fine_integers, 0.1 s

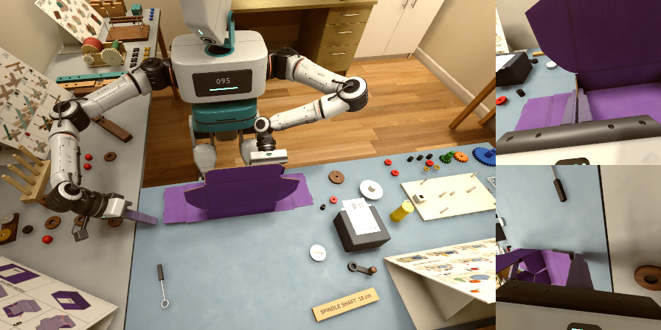R 521 -283 26, -1 58 -81, -33 -77 -55, 0. L 502 122 34, 87 -2 -49, 1 -100 5, 2. Base. Camera 879 -29 771, -58 10 -81, 15 99 1
52144,-28277,2604,-24939,4150,1530,0,50218,12177,3367,26751,530,15681,216,0,0,0

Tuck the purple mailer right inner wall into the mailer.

52059,-27504,2141,-24925,4141,1554,21,50195,12410,3832,26399,932,15236,34,3,-2,0
